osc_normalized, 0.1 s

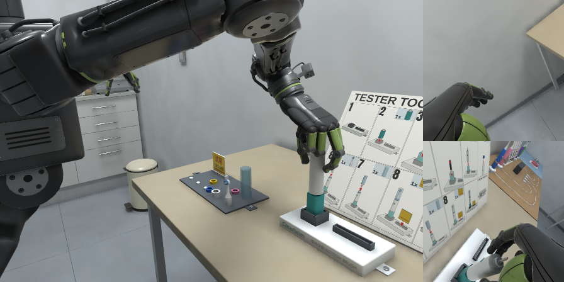R 496 -338 158, 2 0 -100, 10 -100 0, 38, tips 15 20 125, 23 73 126, 6 74 125, -10 41 66, -21 39 60. L 355 470 252, 0 0 -100, -100 0 0, 96, tips 15 12 123, 21 -106 124, 4 -106 125, -13 -107 122, -28 -104 102. Base. Camera 17 -721 379, 50 82 -28, 84 -53 -5

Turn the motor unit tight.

[-0.001, 0.007, -0.008, 0.009, 0.009, 0.325, 0.20, 0.000, 0.000, 0.000, 0.000, 0.000, 0.000, 0.000, 0.000, 0.000, 0.000, 0.000, 0.000, 0.000, 0.000, 0.000, 0.000, 0.000, 0.000, 0.000, 0.000, 0.000, -1.00, 0.000, 0.000, 0.000, 0.000, 0.000, 0.000, 0.000, 0.000, 0.000, 0.000, 0.000, 0.000, 0.000, 0.000, 0.000, 0.000, 0.000, 0.000]
